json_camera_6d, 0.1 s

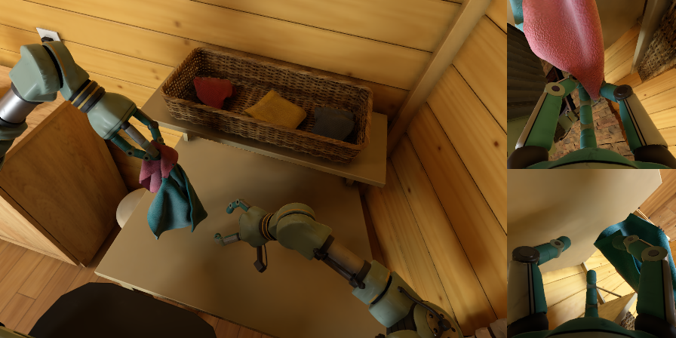R -59 153 785, -62 15 77, -70 -55 -45, 69, tips 0 -43 147, 37 21 146, -36 21 146. L -201 -39 636, 64 58 51, 30 -79 54, 4, tips 0 7 148, 12 -6 147, 5 -9 141. Base. Camera 874, 7 -61 -79
{"right": {"position": [-0.059, 0.153, 0.785], "rotation": [-0.358, 0.818, -0.451, -0.700, -0.554, -0.451], "gripper": 0.069, "thumb": [0.000, -0.043, 0.147], "index": [0.037, 0.021, 0.146], "middle": [-0.036, 0.021, 0.146]}, "left": {"position": [-0.201, -0.039, 0.636], "rotation": [-0.710, 0.192, 0.677, 0.296, -0.791, 0.535], "gripper": 0.004, "thumb": [0.000, 0.007, 0.148], "index": [0.012, -0.006, 0.147], "middle": [0.005, -0.009, 0.141]}, "base": [0.000, 0.000, 0.000]}

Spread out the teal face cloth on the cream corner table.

{"right": {"position": [-0.060, 0.152, 0.785], "rotation": [-0.358, 0.818, -0.450, -0.700, -0.554, -0.450], "gripper": 0.070, "thumb": [0.000, -0.043, 0.147], "index": [0.038, 0.022, 0.146], "middle": [-0.037, 0.021, 0.146]}, "left": {"position": [-0.201, -0.039, 0.636], "rotation": [-0.710, 0.192, 0.678, 0.296, -0.792, 0.535], "gripper": 0.049, "thumb": [0.000, -0.030, 0.118], "index": [-0.029, 0.017, 0.106], "middle": [0.029, 0.017, 0.109]}, "base": [0.000, 0.000, 0.000]}
